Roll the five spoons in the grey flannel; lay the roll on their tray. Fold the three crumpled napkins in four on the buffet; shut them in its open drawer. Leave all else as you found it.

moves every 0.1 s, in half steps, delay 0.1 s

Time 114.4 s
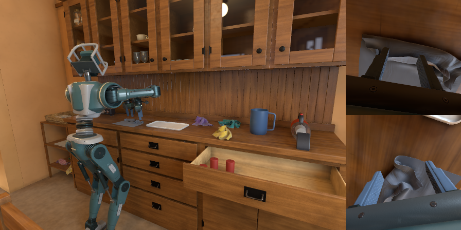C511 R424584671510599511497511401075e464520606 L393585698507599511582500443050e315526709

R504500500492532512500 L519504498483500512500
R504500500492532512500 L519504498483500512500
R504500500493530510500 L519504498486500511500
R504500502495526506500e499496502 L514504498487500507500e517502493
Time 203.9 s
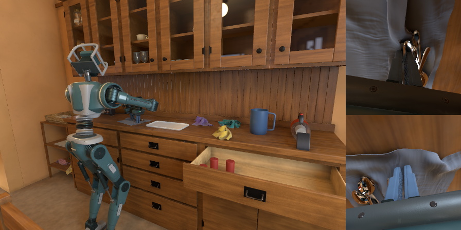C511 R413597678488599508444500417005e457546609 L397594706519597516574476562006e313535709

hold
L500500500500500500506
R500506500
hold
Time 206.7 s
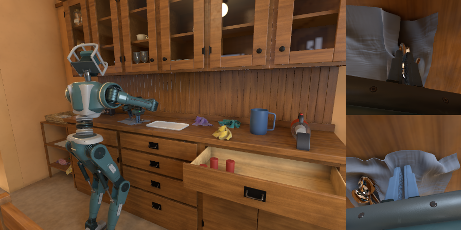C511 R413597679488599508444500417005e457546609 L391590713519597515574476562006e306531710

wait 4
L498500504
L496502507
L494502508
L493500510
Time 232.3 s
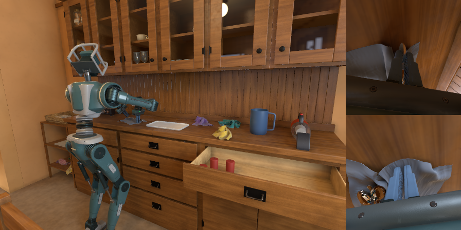C511 R413597679488599509444500417005e457546609 L379590728546581537562441551006e280534706

L504500497494500508500
L507500495489498512500
L509500491485498517500
R504506497 L513498487482500522500
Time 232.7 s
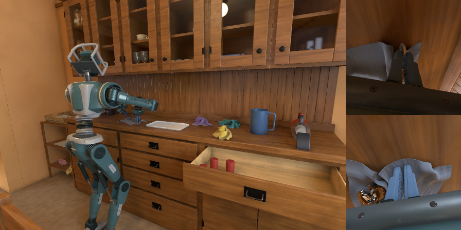C511 R413597679488599508444500417005e457546609 L379590727541585534565447554006e283533707

L515496483478500525500
L516496481478500525500
R501506498 L514496480478500525500
L514498480478500525500
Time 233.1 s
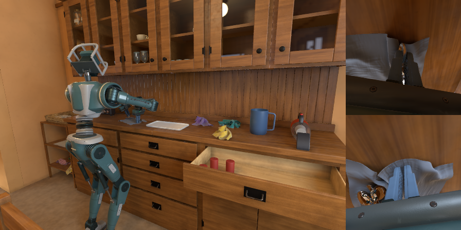C511 R413597678488599508444500417005e457546609 L382589724525594521573467561006e294531710

L515496483478500525500
L513496482480500521500
L511494483484500519500
L507496490488500514500
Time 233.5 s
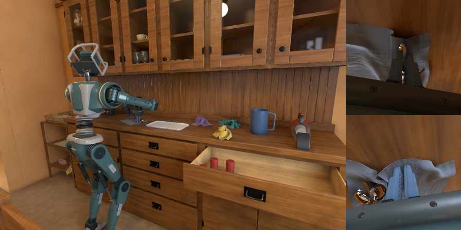C511 R413597678488599508444500417005e457546609 L385589720507600505576491564006e306530710

L504498496493500510500
L504500497
hold
hold
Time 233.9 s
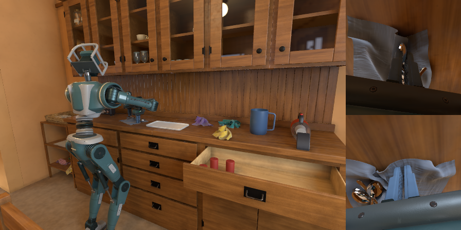C511 R413597678488599508444500417005e457546609 L386588718500600499577501564006e312529710

hold
hold
hold
L499502502
hold
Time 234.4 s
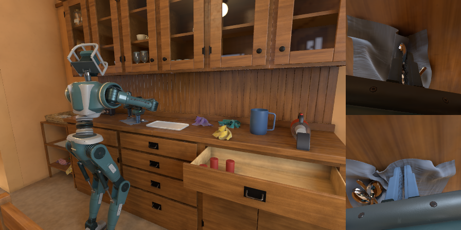C511 R413597678488599508444500417005e457546609 L386588718500600500577500564006e312529710

hold
hold
R501502498
R501494498
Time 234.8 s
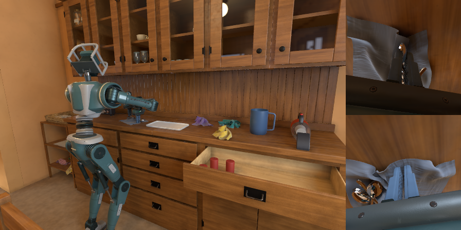C511 R413597678488599508444500417005e457546609 L386588718500600500577500564006e312529710

R501480498
R499468502500500500524
R497468505502502501500
R495472511504506504500
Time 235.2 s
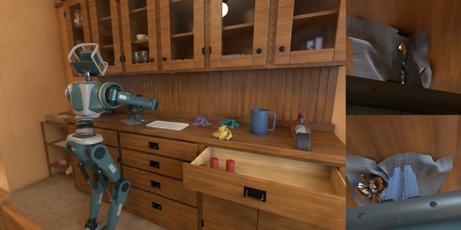C511 R413592679488599508443500418011e458544609 L386588718500600500577501564006e312529710

R489472521509512509500
R483470534512518515500
R479468541515520519500
R480468544517522520500
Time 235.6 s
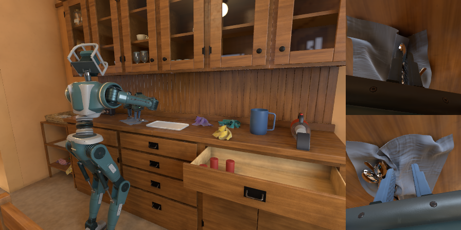C511 R411586684481597517435501424029e457543610 L386588718500600500577500564006e312529710

R482470540516520517500
R485476535513516513500
R490482524509512509500
R493490514506508505500
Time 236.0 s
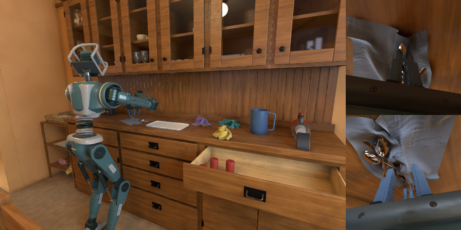C511 R407580692474592530425500434029e456544611 L386588718500600500577500564006e312529710

R496494507
hold
hold
hold
R499502502499500502494
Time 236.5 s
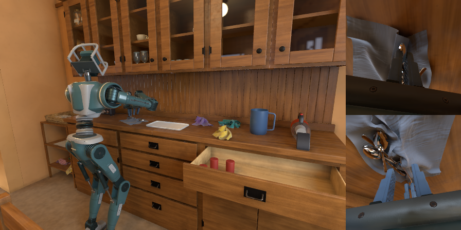C511 R406579694473591532424500435029e456545611 L386588718500600500577501564006e312529710

R496502504501498503500 L500498500
R492500507502496501494
R491500509504496502496 L500496500
R492500512503496504500 L500496500
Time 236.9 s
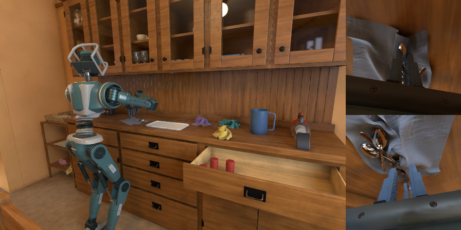C511 R405579695472590533425500434019e456545612 L386588718500600500577501564006e312529710

R493500510 L502496501
R493500510502496501500 L502496501
R491500509504496502500 L500496500
R491500509503496504500
